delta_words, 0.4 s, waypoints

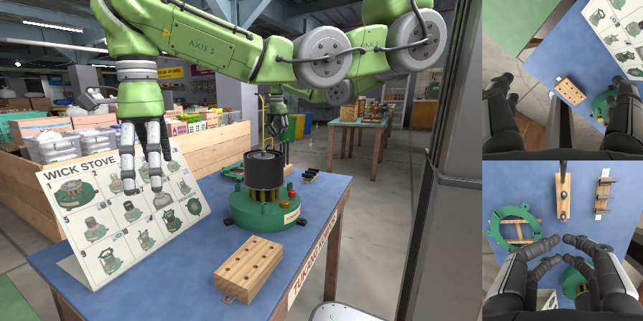R 161 200 1116, 0 100 -1, 83 0 -55, 2, tips 18 -10 144, 18 8 143, -18 7 144, -18 -9 144. L -161 128 399, 0 100 0, -20 0 98, 126, tips 18 83 141, 18 -82 142, -18 -82 142, -18 83 142. Base. Camera 1186, -1 28 96, 100 4 0

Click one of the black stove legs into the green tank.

R right 13 down 12 away 18 tipaway 0 open 25t501489503i500514504m500515502r500487502 L away 1 tipaway 0t500500500i500499500m500500500r500500500 B500500500
